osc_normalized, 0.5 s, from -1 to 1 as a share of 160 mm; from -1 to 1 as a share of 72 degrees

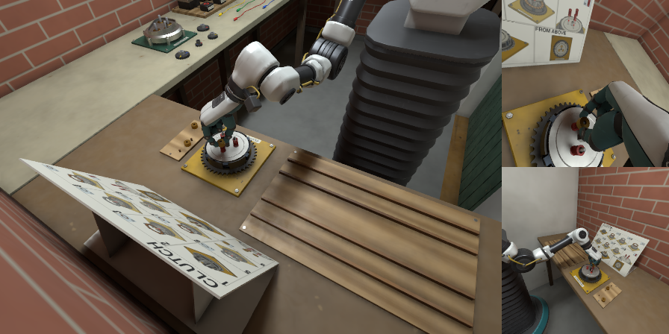R 555 -365 86, 1 1 -100, 60 -80 0, 3, tips 7 34 123, 17 59 125, 6 45 63, -10 43 56, -22 42 51. Base. Camera 917 -17 558, -53 -38 -76, -52 85 -6

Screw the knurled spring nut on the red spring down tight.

[0.000, -0.004, 0.001, 0.000, 0.000, 0.000, 0.82, -0.129, -0.232, 0.096, -0.021, 0.202, 0.090, 0.000, 0.000, 0.000, 0.000, 0.000, 0.000, 0.000, 0.000, 0.000, 0.000, 0.000, 0.000]
